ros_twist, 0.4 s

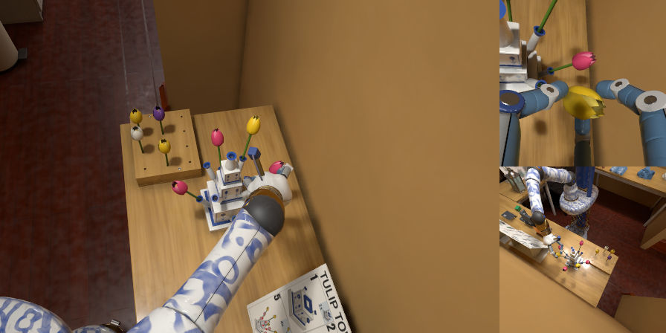R 684 314 1041, 34 60 -72, 90 -43 7, 34, tips 0 -26 147, 22 12 147, -22 12 147. Base. Camera 477 -59 1794, 19 48 -86, 97 -22 9

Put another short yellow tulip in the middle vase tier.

twist: {linear: {x: -0.033, y: -0.029, z: 0.047}, angular: {x: -0.01, y: 0.00, z: 0.00}}
gripper: {position: 0.049}
thumb: {thumb_x: 0.000, thumb_y: -0.024, thumb_z: 0.001}
index: {index_x: 0.022, index_y: 0.014, index_z: 0.001}
middle: {middle_x: -0.019, middle_y: 0.013, middle_z: 0.001}
cmd_vel: {linear: {x: 0.000, y: 0.000}, angular: {z: 0.000}}
